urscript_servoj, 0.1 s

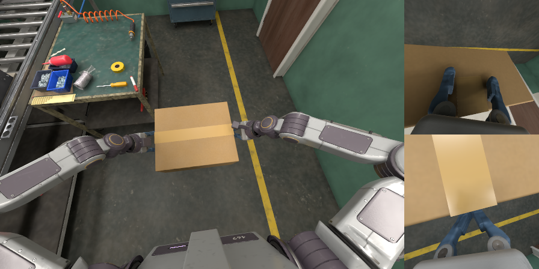R joints 125 50 40 114 27 -10 59, 419 -172 875, 30 48 -83, 94 0 34, 0. L joints 127 49 38 114 25 -10 60, 419 172 875, 30 -48 -83, 94 0 34, 58. Torso joints 407. Base. Camera 215 -7 1424, 36 -4 -93, -12 -99 0
servoj([2.1903, 0.8719, 0.6992, 1.9951, 0.4719, -0.1695, 1.0324]) # right
rq_move(255) # right
servoj([2.2099, 0.8532, 0.6611, 1.9924, 0.4403, -0.1797, 1.0396]) # left
rq_move(49) # left
set_torso([0.407])
set_base([0.000, 0.000, 0.0000])

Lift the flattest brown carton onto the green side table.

servoj([2.1671, 0.8611, 0.7100, 1.9881, 0.4417, -0.1665, 1.0309]) # right
servoj([2.1846, 0.8459, 0.6754, 1.9888, 0.4108, -0.1709, 1.0404]) # left
set_torso([0.427])
